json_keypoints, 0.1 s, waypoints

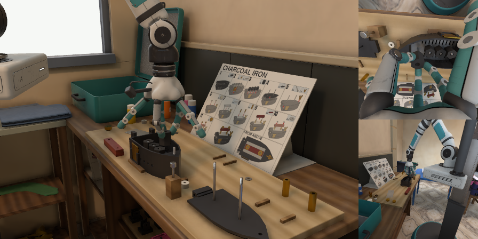R 520 -46 141, 0 0 -100, 42 91 0, 26, tips 0 -23 146, 113 -36 129, 11 16 149, -12 17 150, -112 -37 129. Base. Camera 473 -900 428, 10 95 -29, 99 -10 -1
{"arm": {"points": [520.9, -45.3, 261.0, 510.7, -66.4, 141.0, 530.2, -24.8, 140.9], "thumb": [0.0, -22.6, 145.7], "index": [113.0, -36.4, 128.8], "middle": [10.9, 16.2, 148.7], "ring": [-12.0, 16.9, 149.6], "little": [-112.4, -36.5, 129.3]}, "base": [0.0, 0.0, 0.000]}

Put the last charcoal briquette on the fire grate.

{"arm": {"points": [520.2, -48.6, 251.2, 515.2, -60.0, 130.8, 527.4, -31.1, 131.7], "thumb": [0.0, -16.9, 143.1], "index": [113.2, -36.4, 128.6], "middle": [8.6, 12.0, 146.3], "ring": [-8.9, 12.7, 147.9], "little": [-112.5, -36.5, 129.2]}, "base": [0.1, -0.1, 0.000]}
